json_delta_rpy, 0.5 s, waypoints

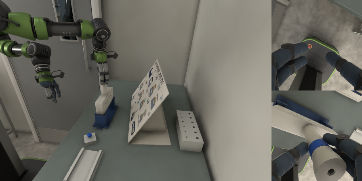R 610 160 215, 13 -23 -96, 51 -82 26, 20, tips 0 -20 145, 12 17 146, -12 18 146. L 365 111 120, 11 12 -99, 37 -93 -8, 26, tips 0 22 145, 12 -21 147, -12 -21 147. Base. Camera 862 -497 533, -12 87 -47, 99 14 2

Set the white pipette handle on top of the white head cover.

{"right": {"position": {"x": 4.0, "y": -0.9, "z": -1.2}, "rotation": {"roll": 0.6, "pitch": -0.3, "yaw": -68.1}, "grip": 0.05, "thumb": {"thumb_x": 0.0, "thumb_y": 7.2, "thumb_z": -2.3}, "index": {"index_x": 0.0, "index_y": -5.6, "index_z": -1.7}, "middle": {"middle_x": 0.0, "middle_y": -6.2, "middle_z": -2.0}}, "left": {"position": {"x": 0.0, "y": -0.3, "z": 0.0}, "thumb": {"thumb_x": 0.0, "thumb_y": -0.2, "thumb_z": 0.0}, "index": {"index_x": 0.0, "index_y": 0.1, "index_z": 0.1}, "middle": {"middle_x": 0.0, "middle_y": -0.5, "middle_z": 0.2}}}
